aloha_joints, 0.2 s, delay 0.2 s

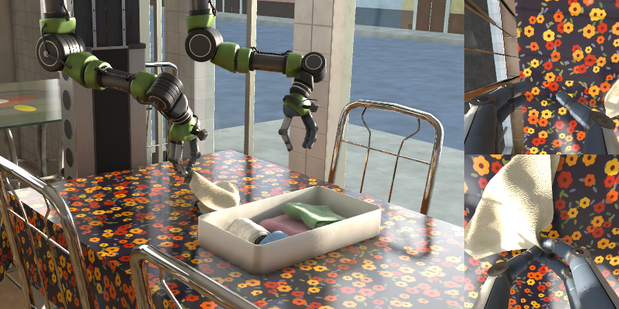R joints -27 -4 87 40 -77 95, 377 9 869, 0 0 -100, 25 -97 0, 0, tips 0 -7 144, 12 6 146, -12 -4 144. L joints 43 -2 89 34 -110 47, 378 400 892, 14 0 -99, -4 -100 0, 46, tips 0 32 145, 12 -31 147, -12 -31 147. Torso joints 804. Base. Camera 1882 -880 1391, -79 55 -26, 57 82 2
[0.748, -0.028, 1.546, 0.592, -1.915, 0.822, 0.36, 0.000, 0.032, 0.145, 0.012, -0.031, 0.147, -0.012, -0.031, 0.147, -0.475, -0.061, 1.517, 0.698, -1.336, 1.666, 0.00, 0.000, -0.007, 0.144, 0.012, 0.006, 0.146, -0.012, -0.004, 0.144, 0.804, 0.000, 0.000, 0.000]

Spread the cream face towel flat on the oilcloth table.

[0.748, -0.028, 1.546, 0.592, -1.914, 0.822, 0.37, 0.000, 0.032, 0.145, 0.012, -0.031, 0.147, -0.012, -0.031, 0.147, -0.369, -0.188, 1.688, 0.695, -1.384, 1.677, 0.00, 0.000, 0.016, 0.130, 0.012, -0.015, 0.135, -0.012, -0.018, 0.135, 0.804, 0.000, 0.000, 0.000]
